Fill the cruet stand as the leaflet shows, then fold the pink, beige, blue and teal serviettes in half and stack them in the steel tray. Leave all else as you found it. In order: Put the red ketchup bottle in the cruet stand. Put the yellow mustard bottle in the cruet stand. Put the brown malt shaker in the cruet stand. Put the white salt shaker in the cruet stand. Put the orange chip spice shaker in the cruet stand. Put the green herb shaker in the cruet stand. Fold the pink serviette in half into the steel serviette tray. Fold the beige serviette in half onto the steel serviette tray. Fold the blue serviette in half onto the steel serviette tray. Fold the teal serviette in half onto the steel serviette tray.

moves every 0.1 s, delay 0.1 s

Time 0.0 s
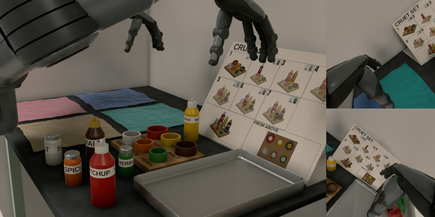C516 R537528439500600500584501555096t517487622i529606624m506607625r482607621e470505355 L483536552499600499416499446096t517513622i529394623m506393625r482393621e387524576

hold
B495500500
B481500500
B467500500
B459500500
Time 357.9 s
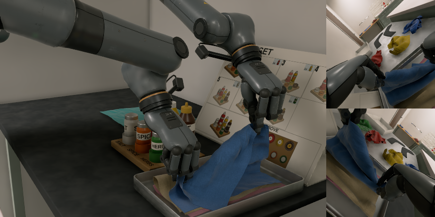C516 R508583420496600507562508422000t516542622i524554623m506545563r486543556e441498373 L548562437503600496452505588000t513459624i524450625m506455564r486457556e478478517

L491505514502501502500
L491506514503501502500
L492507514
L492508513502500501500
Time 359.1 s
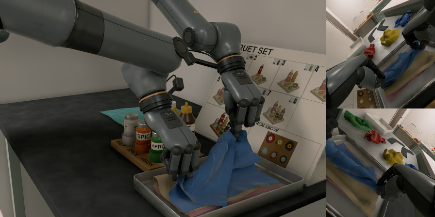C516 R508583420496600507562508422000t516542622i524554623m506545563r486543556e441497373 L541569449499600502454497589000t513459624i524450625m506455564r486457556e476478525

L500500500
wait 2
R500499500 L500496500
R500497499 L501493500
R501495499 L501488501
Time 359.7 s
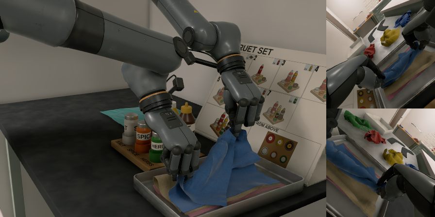C516 R508583420496600507562508422000t516542622i524554623m506545563r486543556e441497373 L542568449499600502454497589000t513459624i524450625m506455564r486457556e476478525

R501494498 L501485501e500491501
R501493498499500500500 L502483502
R501493498 L502484502
R502494499 L501486503
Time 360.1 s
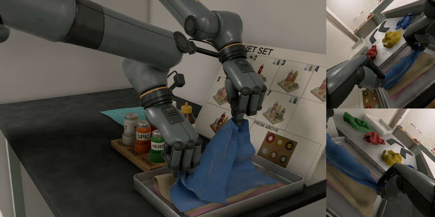C516 R508580419496600506562507422000t516542622i524554623m506545563r486543556e441496373 L542561450499600502454497589000t513459624i524450625m506455564r486457556e475474526

R502495499 L499490505501499501500
R501496499 L498495509502499501500
L496500512502500501500
R500499500 L495505513
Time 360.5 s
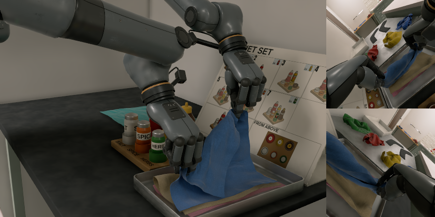C516 R509579419496600506562507422000t516542622i524554623m506545563r486543556e441495372 L541559453498600504454495588000t513459624i524450625m506455564r486457556e474472529

L495508512502500501500
L497512509
R500500500 L499514505501500501500
L500515502501500501500
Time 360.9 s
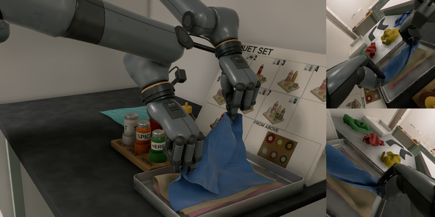C516 R509578419496600506562507422000t516542622i524554623m506545563r486543556e441495372 L540564457496600506454492588000t513459624i524450625m506455564r486457556e474474530

L501513501
L501509501e502503496
L500505501e502499496
L500502500e501500498
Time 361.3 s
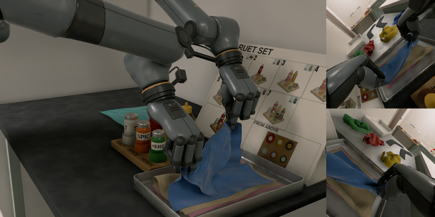C516 R509578419496600506562507422000t516542622i524554623m506545563r486543556e441495372 L540568458496600507454492588000t513459624i524450625m506455564r486457556e474476529

L500501500
hold
R500499500
hold
hold
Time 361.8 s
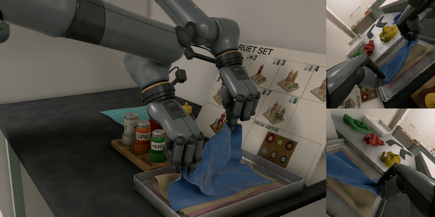C516 R509578419496600506562507422000t516542622i524554623m506545563r486543556e441495372 L540568458496600507454492588000t513459624i524450625m506455564r486457556e475476529

hold
R501497498499500499500 L501500498
R501494496498500499500 L503501495499500500500
R502490495498500499500 L506502491498500499500
R503488494498500498500 L507503489498500498500
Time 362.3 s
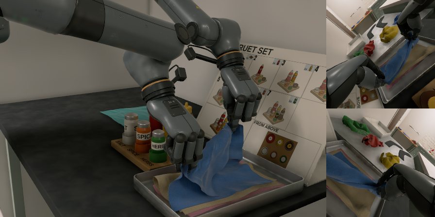C516 R510576418497600504563505422000t516542622i524554623m506545563r486543556e441493372 L542569456496600505454494588000t513459624i524450625m506455564r486457556e475477527

R504487493497500498500 L508504488497500498500
R503487492497500498500 L508505488497500498500
R503488491497500499500 L508506488497499497500
R504489491497500499500 L508507489496499497500
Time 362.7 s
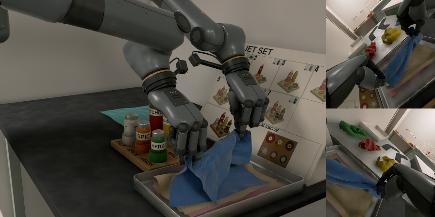C516 R512570414500600499563499422000t516542622i524554623m506545563r486543556e441490370 L546571449500600501453499588000t513459624i524450625m506455564r486457556e477481523

R504490492497501499500 L507509489496499498500
R504490493497501499500 L507510490497499498500
R503491493497501500500 L507511490497499498500
R503492494497501501500 L506512491497499498500
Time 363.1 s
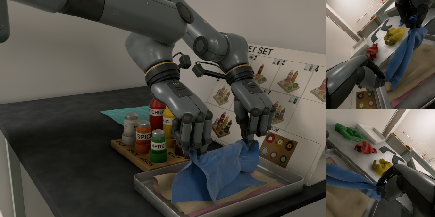C516 R513566411501600495562496422000t516542622i524554623m506545563r486543556e442487370 L549575445502600496452504588000t513459624i524450625m506455564r486457556e477487519

R502494495497501502500 L505511492498499498500
R502495496497501502500 L504510494498499498500
R502496496497501502500 L503508496
R501497498 L502505497499500499500
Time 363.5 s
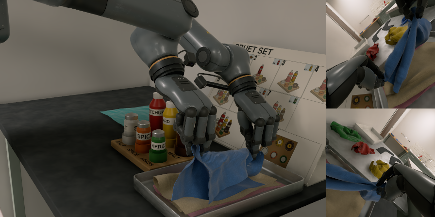C516 R514564409498600491561494421000t516542622i524554623m506545563r486543556e442486371 L551580442504600493451508587000t513459624i524450625m506455564r486457556e477491516

hold
hold
hold
hold
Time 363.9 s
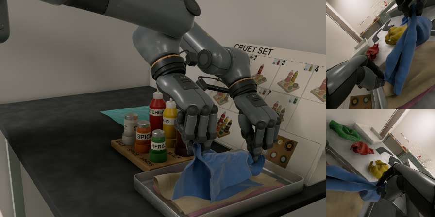C516 R514564408498600490561494421000t516542622i524554623m506545563r486543556e443486371 L551580442505600493451509587000t513459624i524450625m506455564r486457556e477492516

hold
hold
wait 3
R501499497499500500500 L502499497
R503498494499500499500 L504498494499499500500
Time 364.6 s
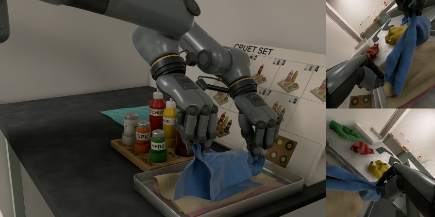C516 R514564408498599490561493421000t516542622i524554623m506545563r486543556e443486372 L551580441505600493451509587000t513459624i524450625m506455564r486457556e478492516

R505496491498500499500 L505498491
R506495489498500499500 L507497489499499499500
R507495489497500498500 L507495486
R507496488497500498500 L508495486499499499500
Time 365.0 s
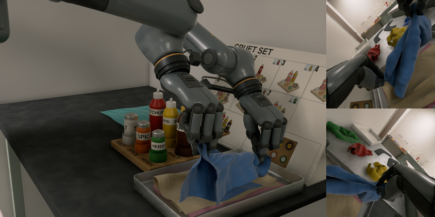C516 R517562404500599487561489421000t516542622i524554623m506545563r486543556e442484371 L554578437505599491450510586000t513459624i524450625m506455564r486457556e478494511

R507496488497500498500 L508496486498499498500
R507497487498500498500 L508497487498500498500
R508500487498500498500 L507499487498500498500
R507503488498500499500 L507500487498500499500
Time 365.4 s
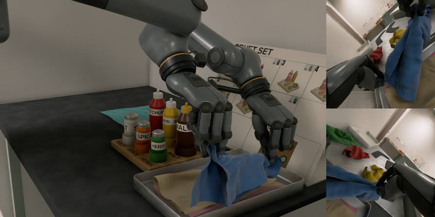C516 R521561398503599483560485422000t516542622i524554623m506545563r486543556e442484370 L558577430508599488450514585000t513459624i524450625m506455564r486457556e478497506

R504507493498500499500 L505502491498500499500
R501511497 L502503496
R500513500500500499500 L501503499
R499512501501500499500
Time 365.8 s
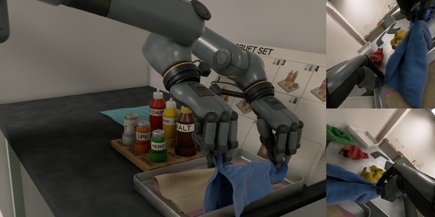C516 R522566396504598482560483422000t516542622i524554623m506545563r486543556e442486371 L559578428508599486450516585000t513459624i524450625m506455564r486457556e477499502

R499509501501500499500 L500501500
R499505501 L500501500
R499502501
hold
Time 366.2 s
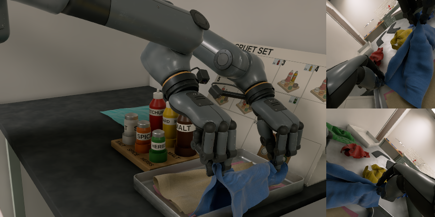C516 R522568397505598483560483422000t516541622i524554623m506545563r486543556e442487371 L559579428509599486450516585000t513459624i524450625m506455564r486457556e477500502

hold
R500500500
hold
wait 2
R499501503
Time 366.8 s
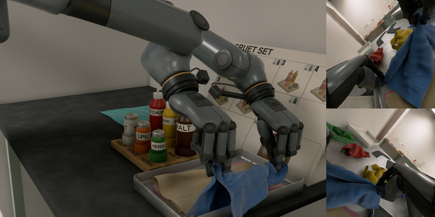C516 R522568397505598483560483422000t516541622i524554623m506545563r486543556e442488371 L559579428509599486450516585000t513459624i524450625m506455564r486457556e477500502

R497503506501500500500
R495505509503500501500
R495506511504500501500 L500500501
R495506513504500501500
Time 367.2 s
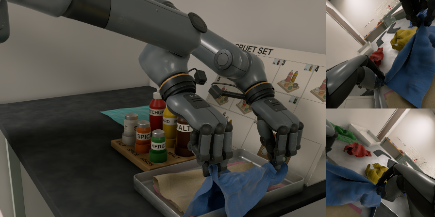C516 R520571401504599487560487421000t516542622i524554623m506545563r486543556e442489372 L559579428509599486450516585000t513459624i524450625m506455564r486457556e477500502

R494506514504500501500 L500500501
R494507513504500501500 L500500501
R494509512504499501500 L500500502
R493510512504499501500
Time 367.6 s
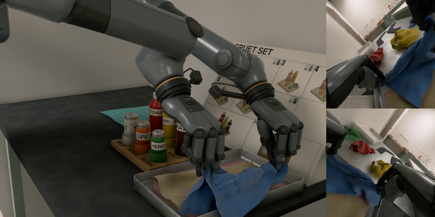C516 R518574406502600492561492421000t516542622i524554623m506545563r486543556e442491373 L559579429509599486450516585000t513459624i524450625m506455564r486457556e477500502

R493510511503500501500 Le500496499
R494509510503500501500e498508500 L499500501
R495508509503500500500
R496507506503500500500
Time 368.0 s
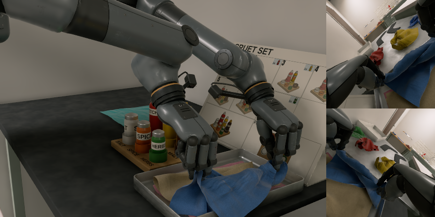C516 R515578411501600497561497421000t516542622i524554623m506545563r486543556e442494373 L559579429509599486450516585000t513459624i524450625m506455564r486457556e477499502

R498504504
hold
hold
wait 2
R500503500 L501499502
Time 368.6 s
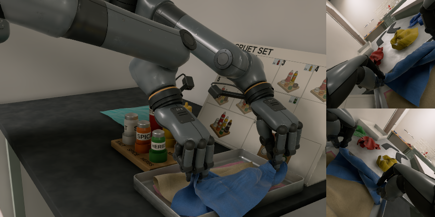C516 R514579412501600498561498421000t516542622i524554623m506545563r486543556e442495373 L559579429509599486450516585000t513459624i524450625m506455564r486457556e477499502

R500506499 L501500503501501500500
R501508498 L502500504501502500500
R501509498 L501500503500502500500
R501507498 L501500502
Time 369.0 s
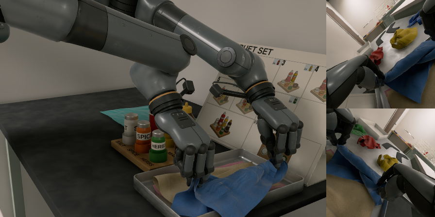C516 R515583411501600498561498421000t516542622i524554623m506545563r486543556e442496374 L560579430508599487452516586000t513459624i524450625m506455564r486457556e477500502

R501504499 L501500502500501500500
L500500501
hold
hold
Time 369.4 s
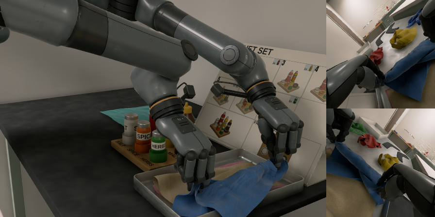C516 R515583411501600498561498421000t516542622i524554623m506545564r486543556e442497374 L560579431508599487453516587000t513459624i524450625m506455564r486457556e477500502

hold
Rt503513495i499487494m500500501r500500501
Rt502504499i500495498m500499505r500498504
Rt501494501i500504501m500499508r500496507
Rt501490502i501507502m500501507r500499507
Rt502490502i501508502m500500506r500500506
Rt500494501i500505501m500500504r500500504
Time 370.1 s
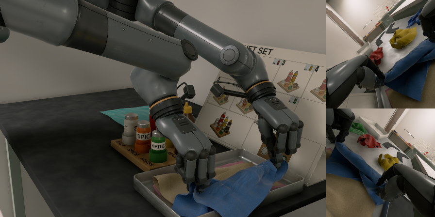C516 R515583411501600498561498421000t517535623i525558624m506545571r487540563e442497374 L560579431508599487453516587000t513459624i524450625m506455564r486457556e477500502

Rt500495500i500504500m500499503
hold
hold
Ri500501500
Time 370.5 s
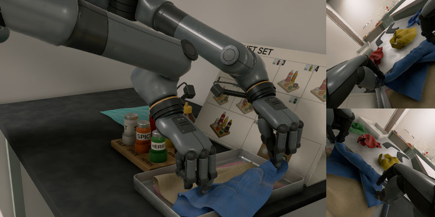C516 R515583411501600498561498421008t517529623i525563625m506544575r487540566e442497374 L560579431508599487453516587000t513459624i524450625m506455564r486457556e477500502

Ri500501500
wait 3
R500497500 L500500501
R500492499 L500499503500501500500
R501487499 L501499504
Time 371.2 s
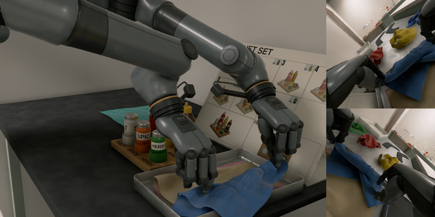C516 R515581411501600498561498421009t517529623i525564625m506544575r487540566e442496374 L560579432508599486454516587000t513459624i524450625m506455564r486457556e477501502

R502484499499499499500 L501499505500502499500
R504483497 L501499505
R507485495499499500500 L501499506501502500500
R512491492499499500500 L501499505501502500500
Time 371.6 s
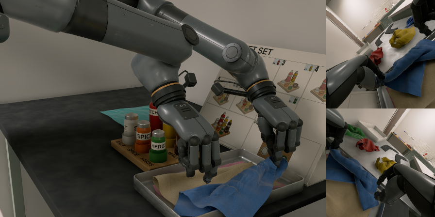C516 R517575409502600497562496422009t517529623i525564625m506544575r487540566e442492372 L561578433509599487456516588000t513459624i524450625m506455564r486457556e477501503

R515497489 L501500503
R517500488 L502500503500501500500
R518500488499500499500 L501499502500502500500
R516502489 L500499502
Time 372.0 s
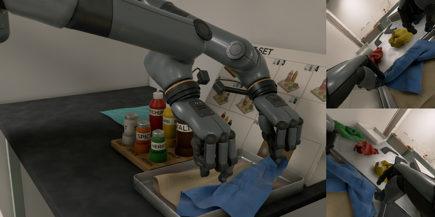C516 R524574404502600496562495422009t517529623i525564625m506544575r487540566e443492374 L561578435509599487458516589000t513459624i524450625m506455564r486457556e477502503

R513504491 L500499502500501500500
R508507494
R505508497 L500500500
R503507499
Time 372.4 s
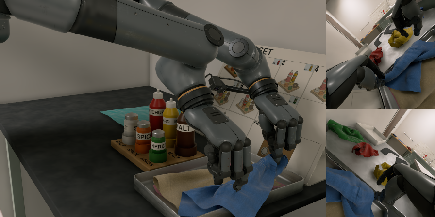C516 R529577402503600496562495422009t517529623i525564625m506544575r487540566e443494377 L561578435509599487459516590000t513459624i524450625m506455564r486457556e477502503

R502505500
hold
hold
hold
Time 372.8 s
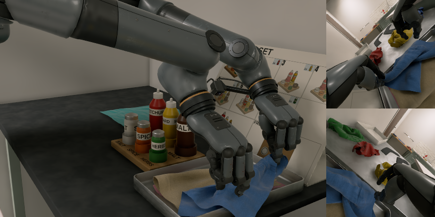C516 R529579402503600496562495422009t517529623i525564625m506544575r487540566e443495378 L561578435508599487459516590000t513459624i524450625m506455564r486457556e477502503

R500502500
R500506500
R501509501
R501511501
R500513501
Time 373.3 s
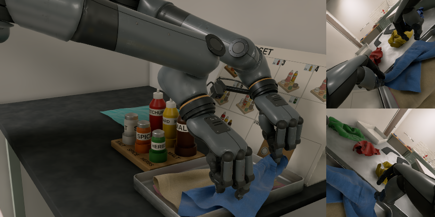C516 R530581402503600496562495422009t517529623i525564625m506544575r487540566e443497380 L561578435508599487459516590000t513459624i524450625m506455564r486457556e477502503

R500513501
R500513500
R500512500
R500510500
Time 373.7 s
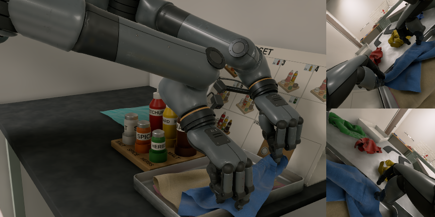C516 R530587402503600496562495422009t517529623i525564625m506544575r487540566e443501383 L561578435508599487459516590000t513459624i524450625m506455564r486457556e477502503

R500508500
R500505500
R500503500
hold
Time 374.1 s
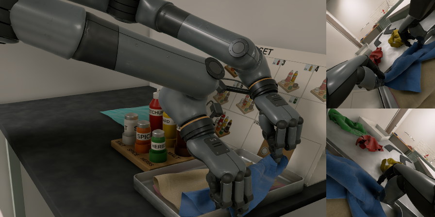C516 R530590402503600496562495422009t517529623i525564625m506544575r487540566e443502385 L561578435508599487459516590000t513459624i524450625m506455564r486457556e477502503

hold
hold
Rt500504500i500495500
hold
Rt500504500i500495500
